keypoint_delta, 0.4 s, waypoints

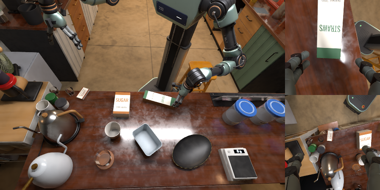R -356 462 577, 2 99 -10, 99 -4 -15, 126, tips 0 -75 146, 12 74 147, -12 74 147. L 269 759 466, -17 98 5, 28 0 96, 103, tips 0 61 145, 12 -60 146, -12 -60 146. Camera 847, 5 84 53, 100 -6 0

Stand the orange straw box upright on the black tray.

R500501499 L469519502465491497473492523t500493500i500508500m500508500
